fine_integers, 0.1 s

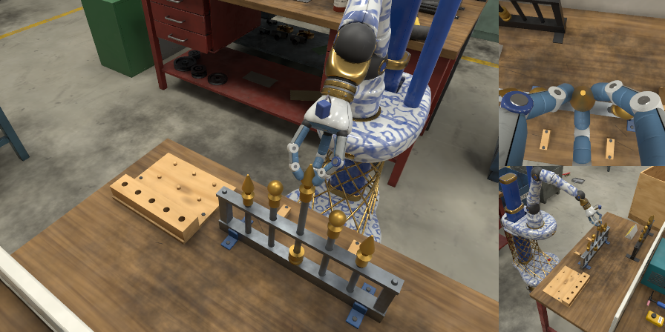R 629 68 308, 66 6 -75, -30 -89 -33, 20, tips 0 -17 146, 16 9 146, -16 9 146. Base. Camera 1081 213 777, -61 -38 -69, -53 85 0
62939,6773,30769,-26888,6035,-9916,2034,0,-1726,14613,1620,950,14579,-1587,946,14650,0,0,0

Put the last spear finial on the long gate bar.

62940,6781,30363,-26917,6052,-9830,541,0,-22,13713,-468,-332,13286,710,-528,13156,3,-10,0
